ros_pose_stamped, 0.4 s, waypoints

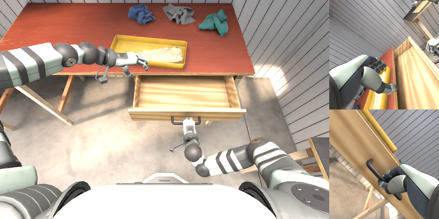R 434 -103 759, 47 0 -88, 88 -2 47, 0, tips 14 40 102, 18 47 105, 4 42 104, -10 49 101. L 565 108 1008, 12 -32 -94, -31 89 -34, 55, tips 12 -5 104, 17 -73 105, 4 -73 105, -10 -73 102. Base. Head 0 62. Camera 125 0 1515, 46 0 -89, 0 -100 0
right_pose: {position: {x: 0.4340, y: -0.1028, z: 0.7588}, orientation: {x: 0.692, y: 0.681, z: 0.173, w: 0.167}}
right_gripper: {position: 0.0000}
right_thumb: {thumb_x: 0.0137, thumb_y: 0.0403, thumb_z: 0.1017}
right_index: {index_x: 0.0179, index_y: 0.0466, index_z: 0.1053}
right_middle: {middle_x: 0.0042, middle_y: 0.0422, middle_z: 0.1035}
right_ring: {ring_x: -0.0103, ring_y: 0.0487, ring_z: 0.1013}
left_pose: {position: {x: 0.5655, y: 0.1077, z: 1.0078}, orientation: {x: -0.166, y: 0.971, z: -0.168, w: 0.030}}
left_gripper: {position: 0.0549}
left_thumb: {thumb_x: 0.0125, thumb_y: -0.0053, thumb_z: 0.1044}
left_index: {index_x: 0.0175, index_y: -0.0727, index_z: 0.1054}
left_middle: {middle_x: 0.0036, middle_y: -0.0729, middle_z: 0.1052}
left_ring: {ring_x: -0.0105, ring_y: -0.0732, ring_z: 0.1020}
base: {forward: 0.0000, left: 0.0000, turn_left: 0.000}
head: {pan: 0.001, tilt: 1.082}

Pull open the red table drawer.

right_pose: {position: {x: 0.4292, y: -0.1024, z: 0.7627}, orientation: {x: 0.691, y: 0.680, z: 0.175, w: 0.169}}
right_thumb: {thumb_x: 0.0184, thumb_y: 0.0700, thumb_z: 0.0808}
right_index: {index_x: 0.0157, index_y: 0.0216, index_z: 0.0923}
right_middle: {middle_x: 0.0042, middle_y: 0.0344, middle_z: 0.0987}
right_ring: {ring_x: -0.0103, ring_y: 0.0456, ring_z: 0.1001}
left_pose: {position: {x: 0.5631, y: 0.1079, z: 1.0092}, orientation: {x: -0.166, y: 0.971, z: -0.168, w: 0.032}}
left_gripper: {position: 0.0554}
left_thumb: {thumb_x: 0.0124, thumb_y: -0.0050, thumb_z: 0.1044}
left_index: {index_x: 0.0174, index_y: -0.0729, index_z: 0.1054}
left_middle: {middle_x: 0.0037, middle_y: -0.0730, middle_z: 0.1052}
left_ring: {ring_x: -0.0104, ring_y: -0.0734, ring_z: 0.1020}
base: {forward: -0.0221, left: 0.0009, turn_left: 0.000}
head: {pan: 0.004, tilt: 1.080}
